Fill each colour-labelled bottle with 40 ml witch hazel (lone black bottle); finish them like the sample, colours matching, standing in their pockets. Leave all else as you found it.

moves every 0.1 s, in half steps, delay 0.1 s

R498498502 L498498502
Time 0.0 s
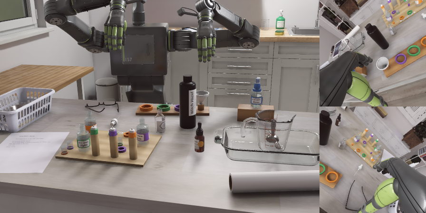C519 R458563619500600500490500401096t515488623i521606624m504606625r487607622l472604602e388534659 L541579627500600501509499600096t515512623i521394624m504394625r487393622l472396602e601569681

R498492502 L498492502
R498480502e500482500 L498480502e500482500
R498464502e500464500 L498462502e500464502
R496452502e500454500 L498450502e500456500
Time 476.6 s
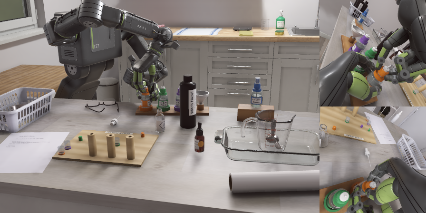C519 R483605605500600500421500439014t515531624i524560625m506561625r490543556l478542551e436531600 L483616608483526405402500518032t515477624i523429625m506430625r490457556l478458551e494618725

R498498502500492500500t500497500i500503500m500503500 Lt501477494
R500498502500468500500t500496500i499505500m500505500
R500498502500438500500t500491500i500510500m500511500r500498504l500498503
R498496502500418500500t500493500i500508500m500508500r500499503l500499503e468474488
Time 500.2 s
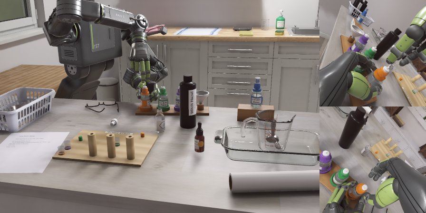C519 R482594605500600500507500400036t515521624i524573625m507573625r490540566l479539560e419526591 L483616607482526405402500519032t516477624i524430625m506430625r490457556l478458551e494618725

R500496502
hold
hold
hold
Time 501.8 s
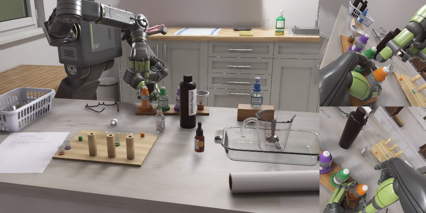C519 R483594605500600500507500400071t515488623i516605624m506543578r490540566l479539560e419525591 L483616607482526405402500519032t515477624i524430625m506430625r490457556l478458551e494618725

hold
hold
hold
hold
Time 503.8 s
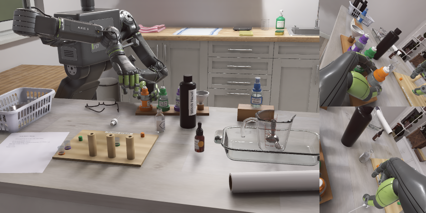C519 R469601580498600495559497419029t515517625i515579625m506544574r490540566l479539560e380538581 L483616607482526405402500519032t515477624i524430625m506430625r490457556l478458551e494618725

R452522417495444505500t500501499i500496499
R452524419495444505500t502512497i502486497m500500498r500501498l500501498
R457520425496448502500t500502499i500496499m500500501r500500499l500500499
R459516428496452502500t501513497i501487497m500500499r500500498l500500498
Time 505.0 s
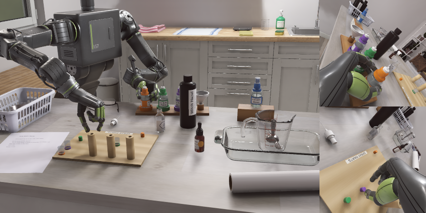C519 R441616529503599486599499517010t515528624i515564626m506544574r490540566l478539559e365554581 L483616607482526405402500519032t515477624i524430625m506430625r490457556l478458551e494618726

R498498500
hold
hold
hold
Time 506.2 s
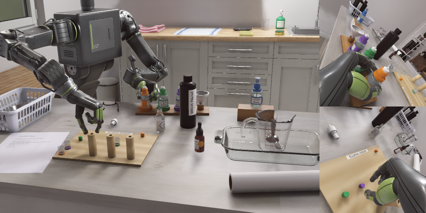C519 R440616527504599485598499521011t515528625i515564626m506544574r490540566l478539560e366554581 L483616607482526405402500519032t515477624i524430625m506430625r490457556l478458551e494618726

hold
hold
hold
R499496504500498500500
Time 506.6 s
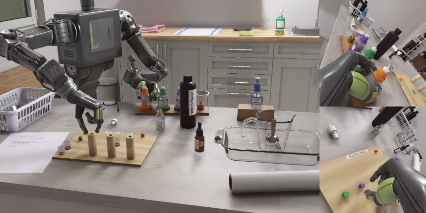C519 R440616527504599485598499521011t515528625i515564626m506544574r490540566l478539560e366554581 L483616607482526405402500519032t515477624i524430625m506430625r490457556l478458551e494618726

hold
R500496504500500500500
hold
hold
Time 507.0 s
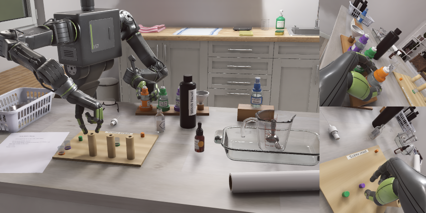C519 R440616528504599485598499521011t515528625i515564626m506544574r490540566l478539560e366554581 L483616607482526405402500519032t515477624i524430625m506430625r490457556l478458551e494618726

hold
hold
hold
R500506504
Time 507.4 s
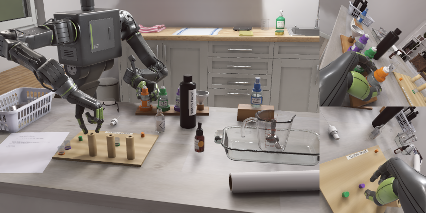C519 R440616528504599485598499521011t515528625i515564626m506544574r490540566l478539560e366554581 L483616607482526405402500519032t515477624i524430625m506430625r490457556l478458551e494618726

R501516506
R501522506
R501526506
R500522504
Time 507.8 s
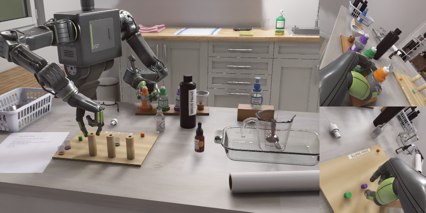C519 R440619528504599485598500521011t515528625i515564626m506544574r490540566l478539560e367555581 L483616607482526405402500519032t515477624i524430625m506430625r490457556l478458551e494618726

R499516504
R499506504
hold
hold
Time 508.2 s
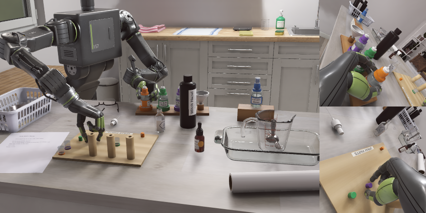C519 R440623528504599485598499521011t515528625i515565626m506544574r490540566l478539560e367556581 L483616607482526405402500519032t515477624i524430625m506430625r490457556l478458551e494618726

hold
R500498502 Lt502477494i498513497m500510497
hold
hold
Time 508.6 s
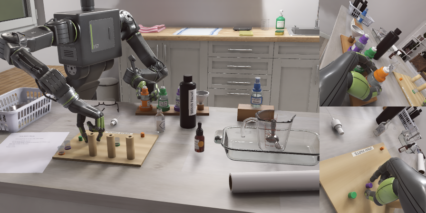C519 R440624528504599485598499521011t515528625i515564626m506544574r490540566l478539560e368556581 L483616607482526405402500519032t515477624i524430625m506430625r490457556l478458551e494618726

hold
hold
hold
hold
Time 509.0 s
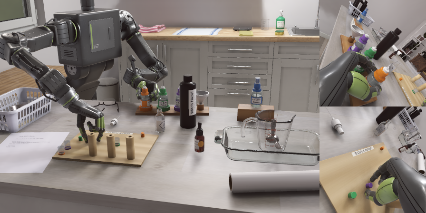C519 R440624528504599485598500521011t515528625i515564626m506544574r490540566l478539560e368556581 L483616607482526405402500519032t515477624i523430625m506430625r490457556l478458551e494618726

hold
hold
hold
hold
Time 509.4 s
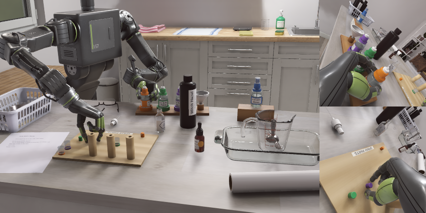C519 R440624528504599485598500521011t515528625i515565626m506544574r490540566l478539560e368556581 L483616607482526405402500519032t515477624i523430625m506430625r490457556l478458551e494618726

hold
Rt500506500i501495500 Lt502484496i499509498m500507498
Lt500495499i500503499m500502499
Rt500506500i501494500 Lt500501500i500499500m500499500
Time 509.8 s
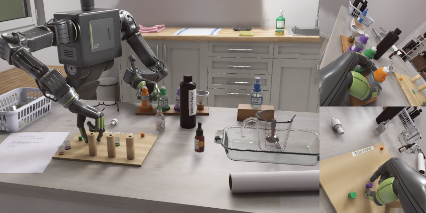C519 R440624528504599485598500521011t515528625i515564626m506544574r490540566l478539560e368556581 L483616607482526405402500519032t515477624i523430625m506430625r490457556l478458551e494618726

Rt500505500i500494500 Lt500503500i500496500m500497500
Rt500505500i500495500 Lt500505500i500494500m500495500
Rt500504499i500496499 Lt501508500i500491500m500491500r500501502l500501501
Ri501496498m500500497r500500498l500500498 Lt501506500i500494500m500494500r500502506l501502505
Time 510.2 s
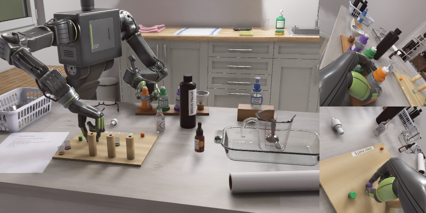C519 R440623528504599485598499521002t515534625i516559626m506544574r490540566l478539560e368556581 L483615607482526405402500519039t514480624i523426625m506426625r490457556l478458551e494618726

Rr500500497l501500497 Li500497500r500501505l500502504
Rt501504498m500500497 Lr500501503l501501506
Rm500500497r500500497l501501498 Lr500501505
R500494504 Ll501500504
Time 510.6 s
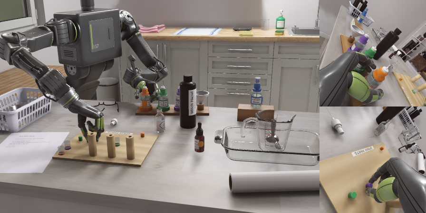C519 R440624528504599485598500521001t515534625i516558626m506544571r490540563l479539557e368556581 L482615607482526405402500519050t515486624i523420625m506421625r490459561l478461555e494618726

R499484504 L498498502t500499500r500500504
R503472506t500504499m500500499r500501499l500500499 L496496502m500499501
R517468520
R530468533
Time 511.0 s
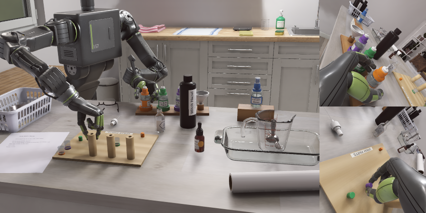C519 R440622528504599485598500521001t515534624i516558626m506544569r490540562l479540556e367556581 L482615607482526405402500518050t515486624i523420625m506421625r490460565l479461559e494618725

R530476533
R528482529e508488499 L501498506m500501499
R528486531 L502498516
R534482534 L506498532
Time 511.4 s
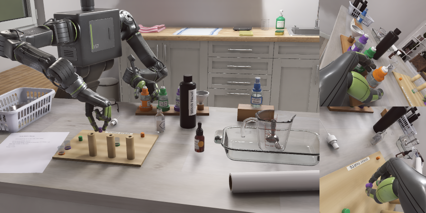C519 R447616534504599485598500521002t515534624i516558625m506544569r490541561l479540555e367553581 L482615608482526405402500519050t515486624i523420625m506420626r490460566l479461559e494618726

R546480549 L510498551
R562476561 L516498563e519498554
R571472570 L522496552501504494500e532486548
R573474574 L532496534504512485500e543472539
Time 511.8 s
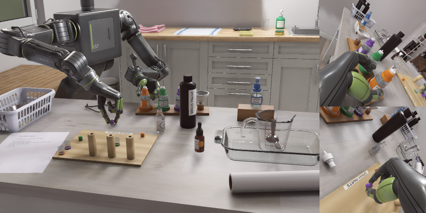C519 R457613544504599485598499521002t515534624i516558625m506544569r490541561l479540555e370551580 L484615617482526405402500518050t515486624i523420625m506421625r490460566l479461559e497619735

R575474573 L543494519511520474500e560452531
R575474573 L552490510516528466500
R573476574e554468499 L570490510519532461500
R573474574e561470501 L586490512519532461500
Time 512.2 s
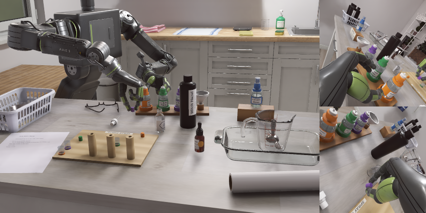C519 R474607559504599485598500521002t515534624i516558625m506544569r490541561l479540555e379547579 L493615622475537411407515533050t515486624i523420625m506421625r490460566l479461559e509609743

R576472575e567470504 L582490510518532464500
R576474575 L565490508518530464500
R573476574 L551494506517532462500
R573474574 L545492505519534459500
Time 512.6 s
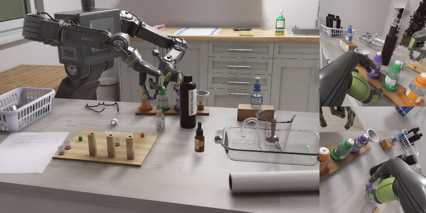C519 R491602575504599485598500521002t515534624i516558625m506544569r490541561l479540555e393540580 L510614624468557424424533556050t515486624i523420625m506421625r490460566l479461559e523588747

R573474574e581472522 L543492503521534459500
R573476574e582472528 L545492505521532459500
R569476568e574480529 L547494504519532459500
R557480557e560488527 L549494504519534459500
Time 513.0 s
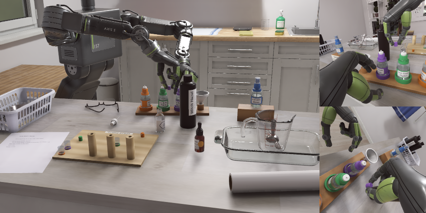C519 R508597591503599485598500521002t515534624i516558625m506544569r490541561l479540555e410534585 L520614625471576442453542578050t515486624i523420625m506421625r490460566l479461559e529565744

R539484542e545494521 L551492504519534457500
R521490524e530496514 L549494504519532457500
R507494511 L547494504519530461500
L543494503518528468500
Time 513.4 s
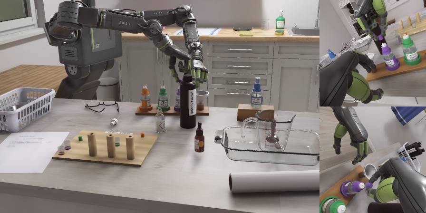C519 R518594600503599485598500521002t515534624i516558625m506544569r490541561l479540555e419532589 L532614627484590459487539591050t515486624i523420625m506421625r490460566l479461559e528547735

L531496502513520476500
L519498504506512485500
L508498503503504492500
hold
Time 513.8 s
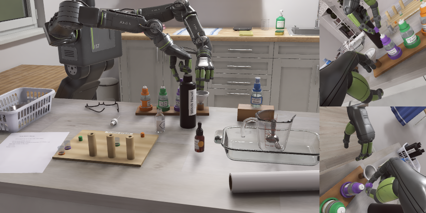C519 R518594600504599486598499521002t515534624i516558625m506544569r490541561l479540555e420531589 L539613628495595469508531595050t515486624i523420625m506421625r490460566l479461559e526541728

L496498500500500500500
hold
hold
hold
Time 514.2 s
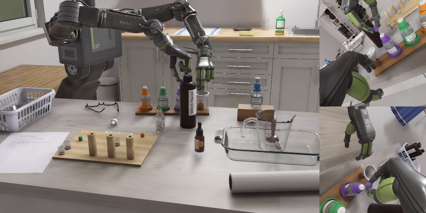C519 R518594600504599485598499521002t515534624i516558625m506544569r490541561l479540555e420531589 L540614628497595470509530595050t515486624i523420625m506421625r490460566l479461559e526540728

hold
R496498500 L496496500
hold
L496498500
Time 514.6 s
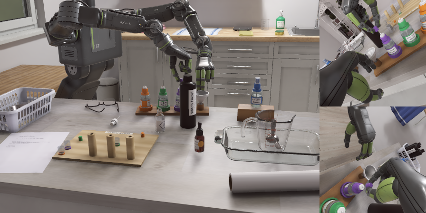C519 R518594600504599486598499521002t515534624i516558625m506544569r490541561l479540555e420531589 L540614628496595470509530595050t515486624i523420625m506421625r490460566l479461559e526540728

R498498500
hold
hold
hold
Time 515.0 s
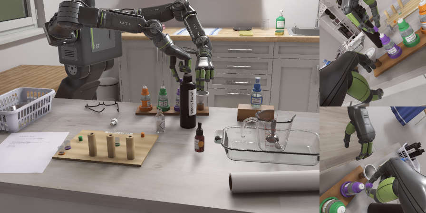C519 R518594600504599485598499521002t515534624i516558625m506544569r490541561l479540555e419531589 L540613627497595470509530595050t515486624i523420625m506421625r490460566l479461559e526540728

hold
hold
Lt502499500i500498500m500499500
Lt524487500i501484499m500491502r500500502l500501501
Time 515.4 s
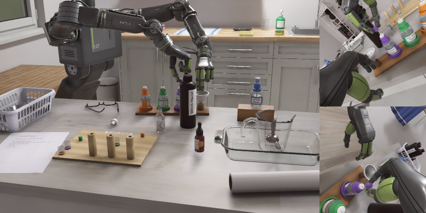C519 R518594600504599486598499521002t515534624i516558625m506544569r490541561l479540555e419531589 L540614627496595470509530595050t515486624i523420625m506421625r490460566l479461559e526540728

Lt547465489i502465492m500469502r499498525l500501510
Rt502504499m500500499 Lt551443472i503449480m499447493r496463552l494486536
Lt527432457i502454475m498439476r491410539l484447542
Lt494440457r494404509l480420516
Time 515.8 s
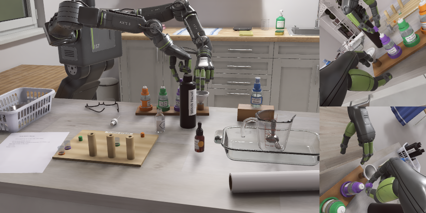C519 R518594600504599486598499521002t515534624i516558625m506544569r490541561l479540555e419531589 L540614627496595470509530595052t561456616i525386618m506390627r489457593l479461573e526540728

Lt488466474i500489490l483435494
Lt487484488i500496495m499493494r500477486l493466482
Lt494494496m500497497r500492493l501489491
Lt495497499r500495495l502494495
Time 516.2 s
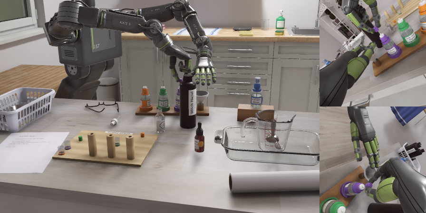C519 R518594600504599486598499521002t516534624i516558625m506544568r490541561l479540555e419531589 L540613627496595470509530595030t561399574i526358599m504348603r483361603l458383591e526540728

Lt497499501r500496495l502497497
Rt499504499
Lt500501501
Rt499502500i500497499
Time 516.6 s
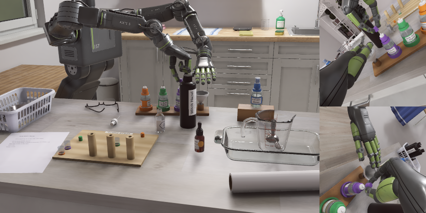C519 R518594600504599486598499521002t516534624i516558625m506544568r490541561l479540555e419531589 L540613627496595470509530595029t556396574i527357597m505347602r483356598l460378586e526540728

Ri500498499m500500501
Rr500500501l500500501
Rm500499502
Ri500499500 Lt499499500
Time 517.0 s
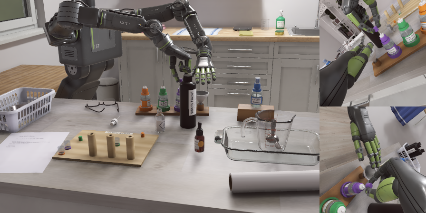C519 R518594600504599486598499521002t515533625i516558625m506544569r490541561l479540555e419531589 L540613627496595470509530595030t556397574i527357597m505347602r482355597l460378585e526540728

Rt501502499m500500502r500500501l501500501
hold
R497502504r500500501
R495508507t500501500m500500501l500499501 Lt501500500
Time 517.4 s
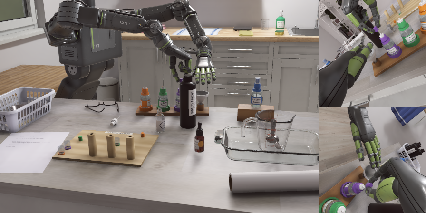C519 R518594600504599486598499521002t515534624i516559626m506544571r490541563l479540556e419531589 L540613627496595470509530595029t556396574i527357597m505347602r482355597l460378585e526540728

R495508505r500500501
hold
R496500500
R498502502 Lt498500500
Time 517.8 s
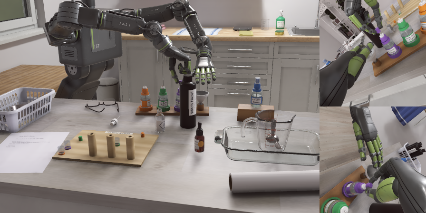C519 R517596600504599486598499521002t515533625i516559626m506544572r490541564l479539558e419532589 L540613627496595470509530595030t557396574i527357597m505347602r482355597l460378585e526540728

R498502502
Lt499500500
hold
hold
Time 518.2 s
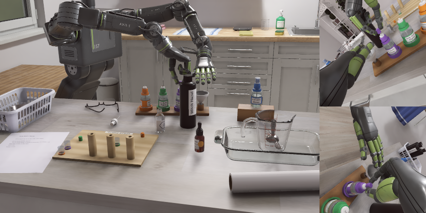C519 R517596600504599485598499521002t515533625i516559626m506544572r490541564l479539558e419532589 L540614627496595470509530595030t557397574i527357597m505347602r482355597l460378585e526540728

Lt498499500
R498500500 Lt500499500
Lt501500500
hold
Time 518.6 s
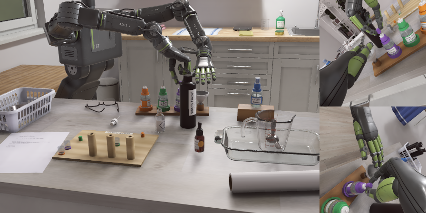C519 R517597600504599486598499521002t515533625i516559626m506544572r490541564l479539558e419532589 L540613627496595470509530595029t555396574i527357597m505347602r482355597l460378585e526540728

R498498502t499502499
Lt499500500
hold
Rt500501500
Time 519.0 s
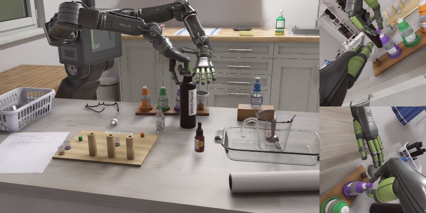C519 R517597600504599486598499521002t515534624i516559626m506544572r490541564l479539558e419532589 L540614627496595470509530595030t557396574i527357597m505347602r482355597l460378585e526540728

hold
hold
R498500502
hold
